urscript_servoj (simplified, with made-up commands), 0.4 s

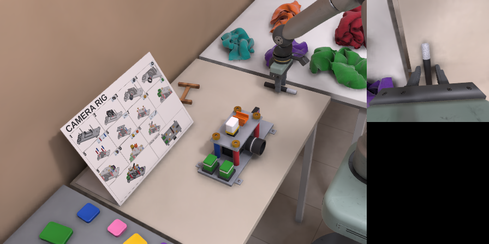R joints 61 45 37 104 -38 45 -5, 472 -283 23, 0 0 -100, -2 100 0, 37. Torso joints 486. Base. Camera -24 941 1063, 47 -57 -68, -83 -55 -10
servoj([1.0633, 0.7870, 0.6502, 1.8094, -0.6597, 0.7769, -0.0852])
rq_move(169)
set_torso([0.486])
set_base([0.000, 0.000, 0.0000])

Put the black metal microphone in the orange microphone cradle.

servoj([1.0570, 0.7972, 0.6400, 1.8097, -0.6678, 0.7643, -0.0797])
set_base([0.000, 0.000, 0.0001])
